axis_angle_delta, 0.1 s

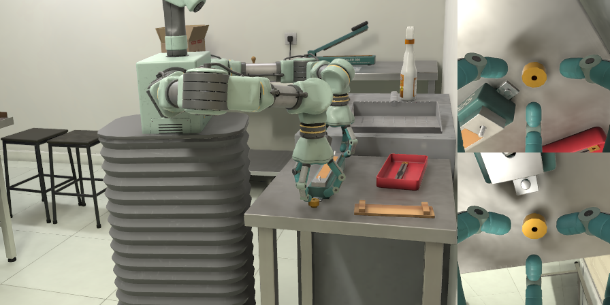R 409 -376 26, -1 0 -100, 58 -81 -1, 49, tips 0 -32 133, 28 16 133, -28 16 133. L 496 8 26, 0 0 -100, 40 91 0, 56, tips 0 36 137, 31 -18 137, -31 -18 137. Base. Camera 377 -1649 483, -12 96 -26, 99 11 -5

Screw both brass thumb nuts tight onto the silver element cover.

right position: 0.0 0.0 -0.2; gripper: 4.7; thumb: 0.0 0.2 -0.1; index: -0.1 -0.1 -0.1; middle: 0.2 -0.1 0.0
left position: 0.0 0.0 -0.2; rotation: 0.75 0.32 -0.57 0.1; gripper: 5.4; thumb: 0.0 -0.1 -0.1; index: -0.2 0.1 -0.2; middle: 0.2 0.1 -0.2
base: 0.0 0.0 0.0
